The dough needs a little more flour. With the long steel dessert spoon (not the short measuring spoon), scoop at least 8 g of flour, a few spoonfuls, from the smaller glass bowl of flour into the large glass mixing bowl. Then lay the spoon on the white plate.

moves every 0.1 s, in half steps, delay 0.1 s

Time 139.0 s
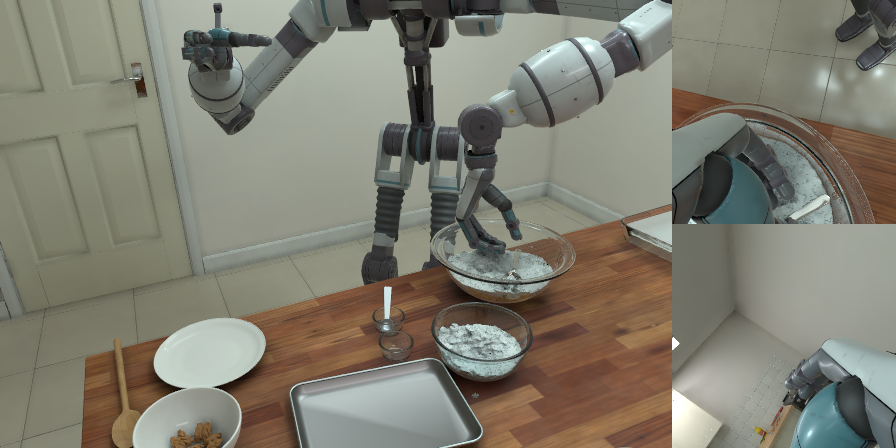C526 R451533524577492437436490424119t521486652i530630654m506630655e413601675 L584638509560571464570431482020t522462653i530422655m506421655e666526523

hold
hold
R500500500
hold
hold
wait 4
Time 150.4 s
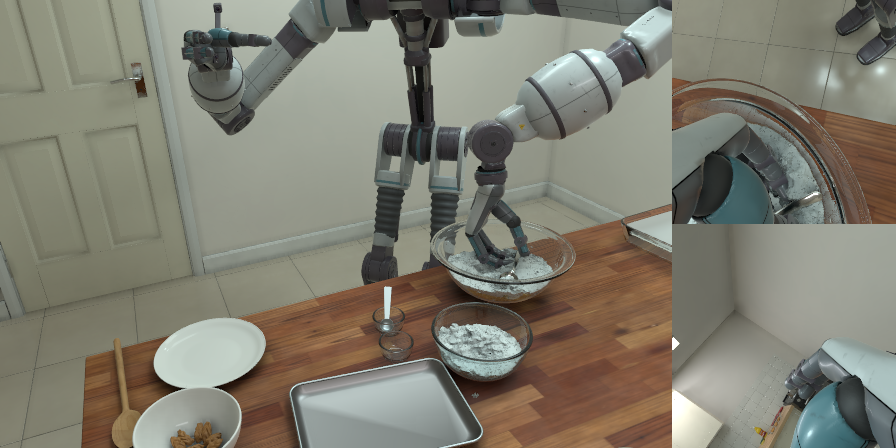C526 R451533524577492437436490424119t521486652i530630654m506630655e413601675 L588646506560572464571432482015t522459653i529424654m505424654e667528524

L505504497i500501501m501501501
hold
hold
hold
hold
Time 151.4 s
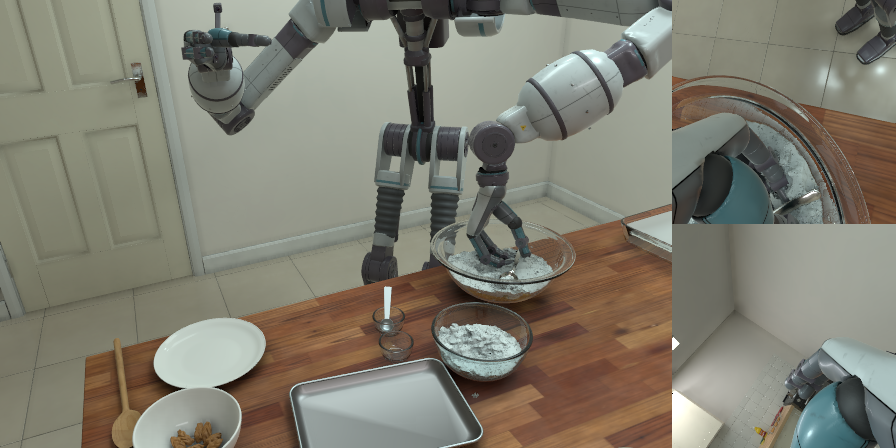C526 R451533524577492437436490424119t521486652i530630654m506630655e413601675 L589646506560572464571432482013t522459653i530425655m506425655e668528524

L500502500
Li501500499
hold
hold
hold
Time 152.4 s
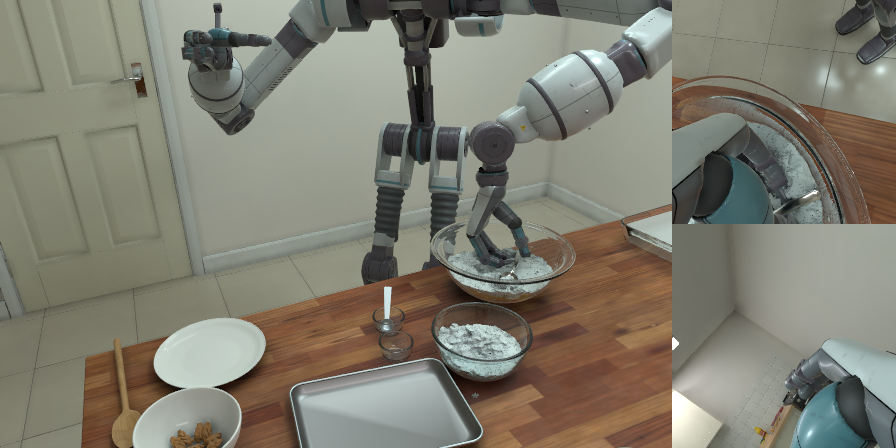C526 R451533524577492437436490424119t521486652i530630654m506630655e413601675 L589646506560572464571432482013t522459653i530425654m505425654e668528524

hold
Lm501499500
hold
Li500500501
Lm500500501
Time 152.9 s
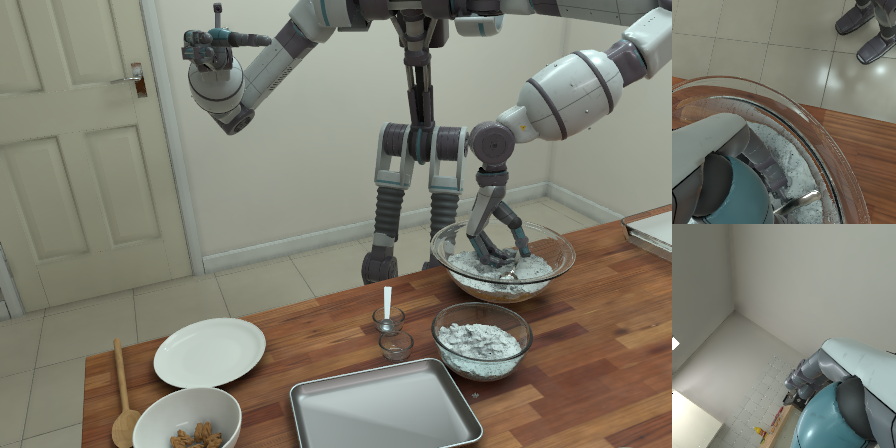C526 R451533524577492437436490424119t521486652i530630654m506630655e413601675 L589646506560572464571432482013t522459653i530425654m506425654e668528524

hold
hold
Li501499500
hold
hold
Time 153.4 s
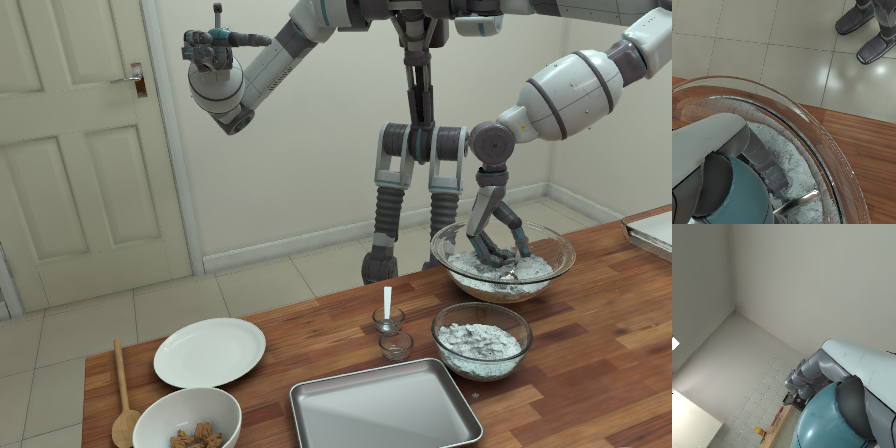C526 R451533524577492437436490424119t521486652i530630654m506630655e413601675 L589646506560572464571432482012t522459653i530426655m506426655e667528524

Li500499500m500499500
hold
hold
Lm500498501
Li499500500m500499501
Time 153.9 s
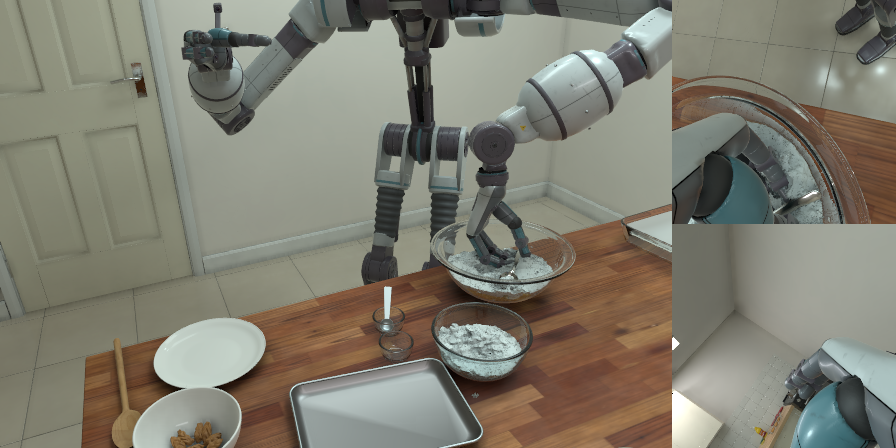C526 R451533524577492437436490424119t521486652i530630654m506630655e413601675 L589646506560572464571432482012t522459653i530426655m506426654e667528524

L500500500t500496500i500504500m500504500
Lt500495500i500505500m500506500
L498500499t500495500i500505500m500506500
Lt500495500i500506500m500505500
Lt499500500i500506500m500506500
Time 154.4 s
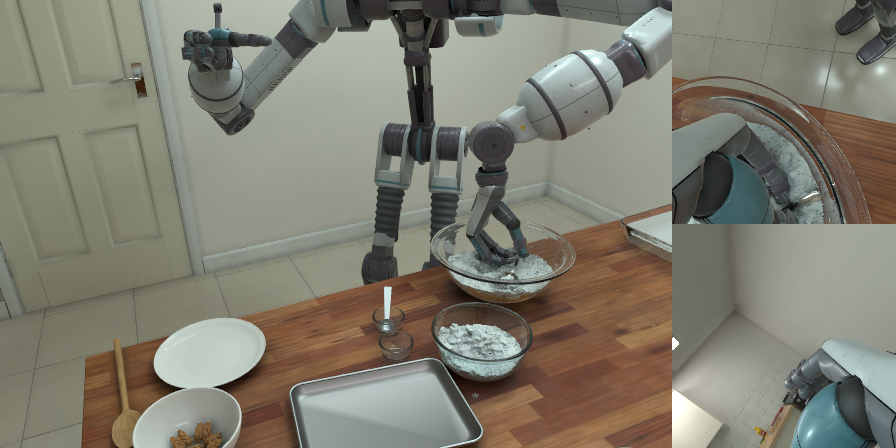C526 R451533524577492437436490424119t521486652i530630654m506630655e413601675 L588646506560572464571432482003t522454653i530431655m506431655e667528524

Lt500501500i500506500m500503500
Lt500491497i500506497m500503498
Lt502478493i499513494m501506496
Lt503468488i499518491m501510495
Lt504468487i499520491m501510495
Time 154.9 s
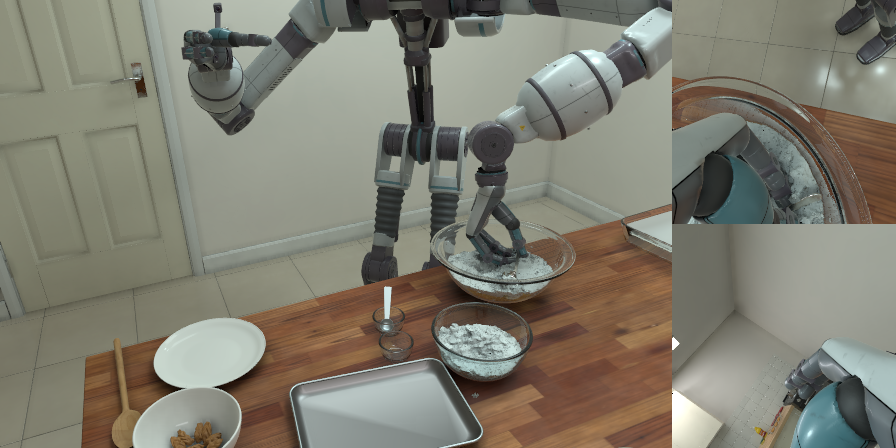C526 R451533524577492437436490424119t521486652i530630654m506630655e413601675 L588646506560572464571432482000t522453653i530436654m506434654e667528524

hold
hold
hold
hold
hold
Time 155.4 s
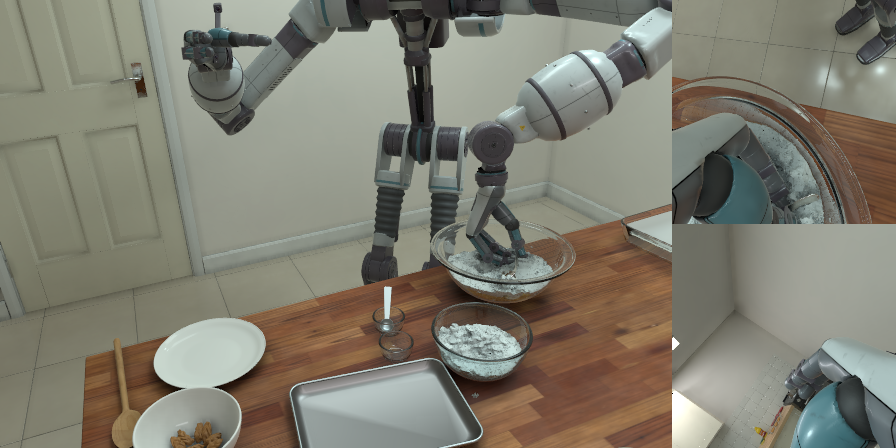C526 R451533524577492437436490424119t521486652i530630654m506630655e413601675 L588646506560572464571432482000t519452653i525435654m506434654e667528524

hold
hold
hold
hold
hold
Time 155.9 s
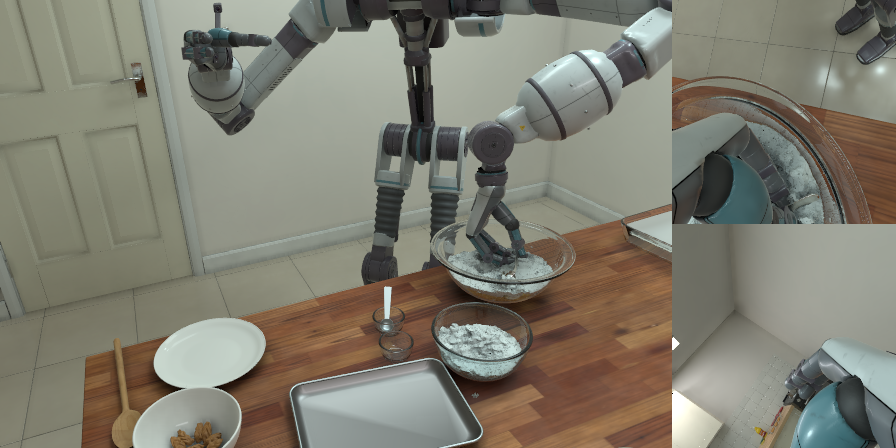C526 R451533524577492437436490424119t521486652i530630654m506630655e413601675 L588646506560572464571432482000t519452653i525435654m507434654e667528524

hold
hold
hold
hold
hold
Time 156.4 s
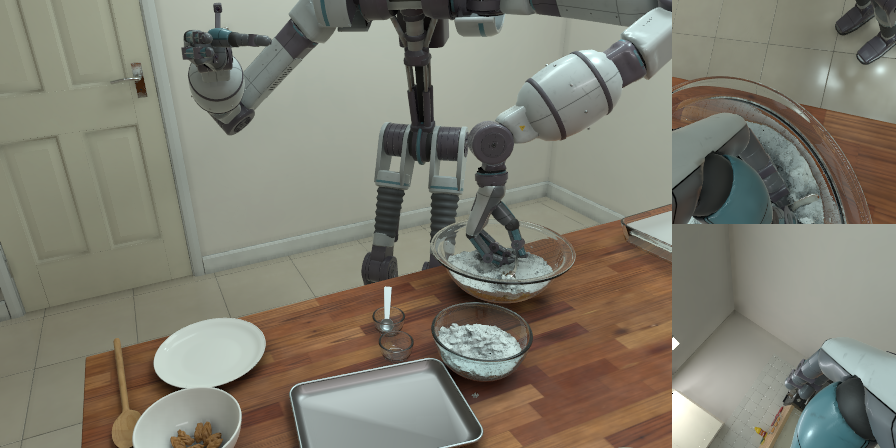C526 R451533524577492437436490424119t521486652i530630654m506630655e413601675 L588646506560572464571432482000t519452653i525435654m507434654e667528524

hold
hold
hold
hold
hold
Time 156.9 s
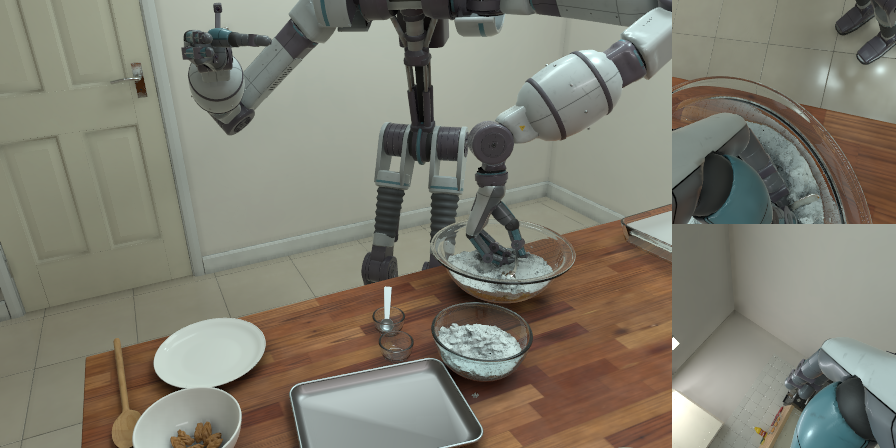C526 R451533524577492437436490424119t521486652i530630654m506630655e413601675 L588646506560572464571432482000t519452653i525435654m507434654e667528524

hold
hold
hold
hold
hold
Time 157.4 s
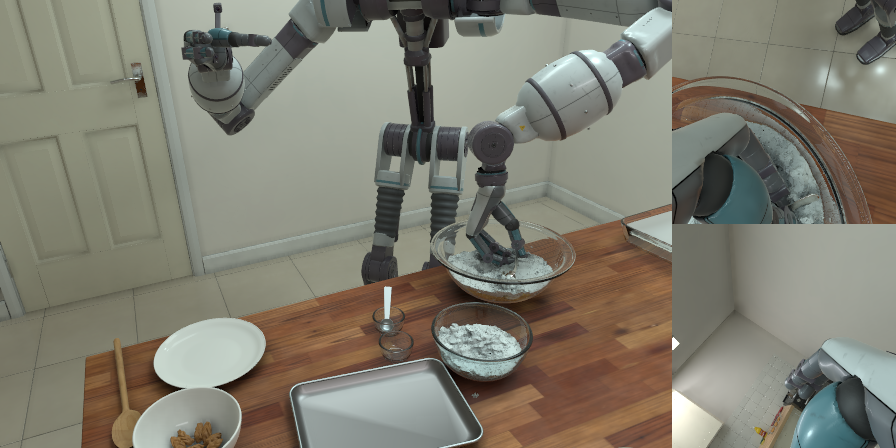C526 R451533524577492437436490424119t521486652i530630654m506630655e413601675 L588646506560572464571432482000t519452653i525435654m507434654e667528524

hold
hold
hold
hold
hold
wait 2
